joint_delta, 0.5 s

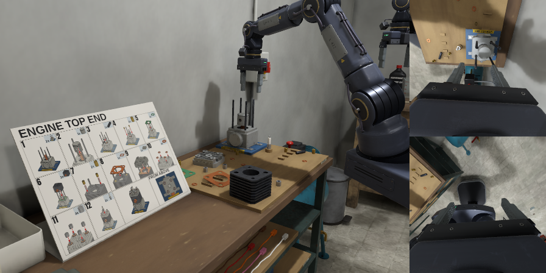R joints -14 5 20 100 -18 88 36, 341 -124 1209, 0 0 -100, 0 -100 0, 110. L joints -2 32 -23 66 -8 77 109, 535 382 1110, 0 2 -100, 82 57 1, 62. Torso joints 577. Base. Camera -724 959 1298, 92 -28 -27, -29 -96 0

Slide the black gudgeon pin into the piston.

R500500500500500500500500 L356449489749381368596458 B500500500
